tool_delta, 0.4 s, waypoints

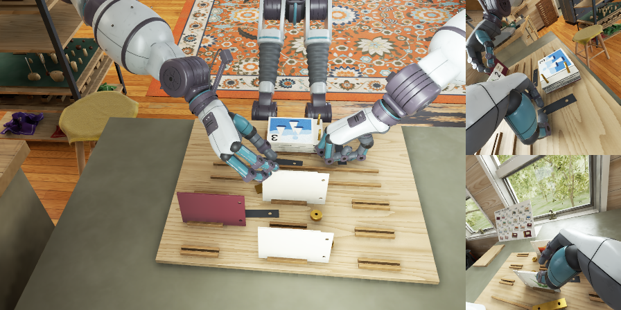R 41 629 622, 76 64 -9, -12 0 -99, 17, tips 21 39 153, 30 77 155, 6 77 155. L 228 759 738, 0 100 0, 100 0 6, 6, tips 25 -39 133, 27 -77 135, 9 -54 93. Base. Camera 772, -4 70 71, 100 5 0

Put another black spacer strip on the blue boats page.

R500500500500500500501t500500500i500501499m500501500 L500501501500500500496t500498498i500505498m500500497 B500500500
